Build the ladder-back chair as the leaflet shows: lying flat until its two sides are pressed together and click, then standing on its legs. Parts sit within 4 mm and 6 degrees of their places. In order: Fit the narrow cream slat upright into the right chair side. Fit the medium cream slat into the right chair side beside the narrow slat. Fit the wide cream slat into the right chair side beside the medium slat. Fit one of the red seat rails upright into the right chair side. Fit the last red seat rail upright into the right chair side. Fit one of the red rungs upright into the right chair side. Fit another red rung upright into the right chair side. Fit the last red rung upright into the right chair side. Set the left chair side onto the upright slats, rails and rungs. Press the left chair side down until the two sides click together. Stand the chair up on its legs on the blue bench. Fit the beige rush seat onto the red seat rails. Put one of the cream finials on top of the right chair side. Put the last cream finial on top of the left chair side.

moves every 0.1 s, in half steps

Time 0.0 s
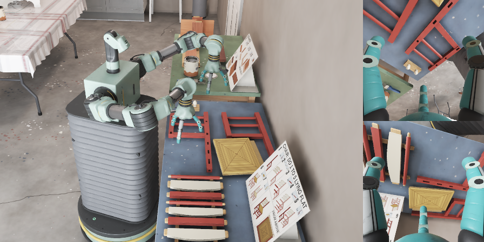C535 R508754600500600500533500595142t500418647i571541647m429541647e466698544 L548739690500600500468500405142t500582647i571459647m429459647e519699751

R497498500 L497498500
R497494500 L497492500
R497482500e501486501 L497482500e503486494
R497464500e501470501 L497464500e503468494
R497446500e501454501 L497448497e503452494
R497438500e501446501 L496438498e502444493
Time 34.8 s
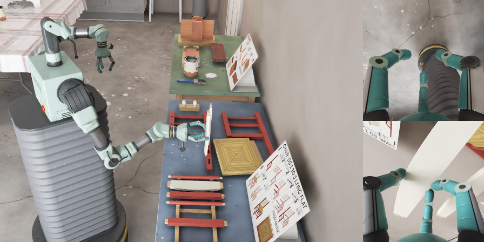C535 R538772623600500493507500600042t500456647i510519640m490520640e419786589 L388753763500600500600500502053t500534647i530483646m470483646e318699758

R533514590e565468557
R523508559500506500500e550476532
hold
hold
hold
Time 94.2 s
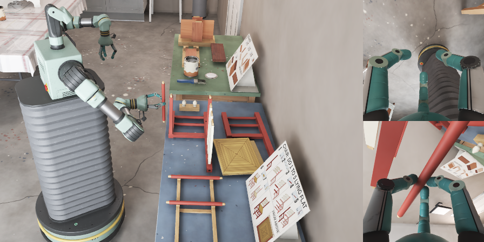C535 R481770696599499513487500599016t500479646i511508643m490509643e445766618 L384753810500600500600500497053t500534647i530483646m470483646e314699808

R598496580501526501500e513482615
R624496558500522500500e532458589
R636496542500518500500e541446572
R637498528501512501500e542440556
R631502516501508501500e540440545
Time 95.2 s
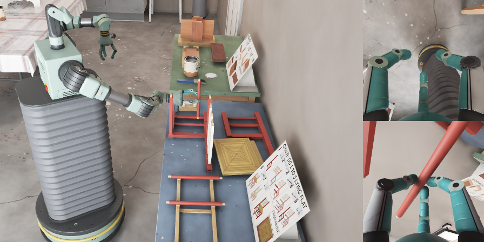C535 R534773708600500496504500600016t500479646i511508644m490508643e456749645 L384753810500600500600500497053t500534647i530483646m470483646e314699807

R595506493
R560500493
hold
R506496494
hold
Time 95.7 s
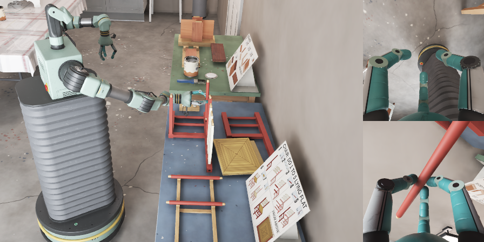C535 R544773707600500497503500600016t500479646i511508644m490508643e457744650 L384753810500600500600500497053t500534647i530483646m470483646e314699807

hold
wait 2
R499496496
R499496493i499495498m501495499
hold
hold
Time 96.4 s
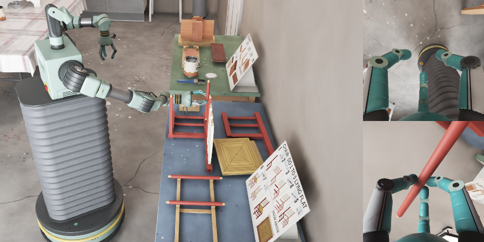C535 R544773707600500497503500600016t500479646i511508643m489508643e457744650 L384753810500600500600500497053t500534647i530483646m470483646e314699807

hold
R499498496
R500500494
R502504493
R503506494501500499500
R503508494
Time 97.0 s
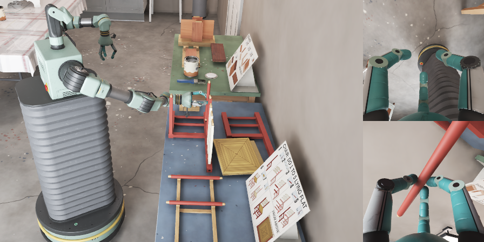C535 R545774706600500497503500600016t500479646i511508643m489508643e457745650 L384753810500600500600500497053t500534647i530483646m470483646e314699807

R502508496
R499510496
R497510497
R497510497i500496499m501494498
R499510496
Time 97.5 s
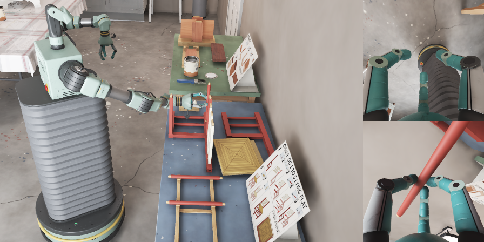C535 R545777706600500497503499600016t500479646i511508643m489508643e455746652 L384753810500600500600500497053t500534647i530483646m470483646e314699807

R499510496
R499508496
R497508497
Ri498497498m503497498
R497502497
